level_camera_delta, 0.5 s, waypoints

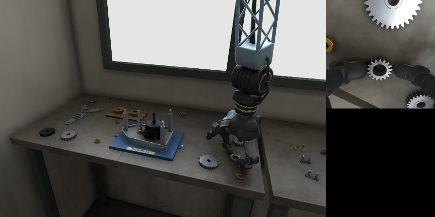R 241 457 581, -1 100 2, -30 -2 95, 38, tips 0 -31 158, 30 125 157, 0 30 160, -30 125 157. Camera 463, 0 43 90, 100 -1 0

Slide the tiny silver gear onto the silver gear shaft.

R500502500500500500491t500505500i500499500m500495499r500500500
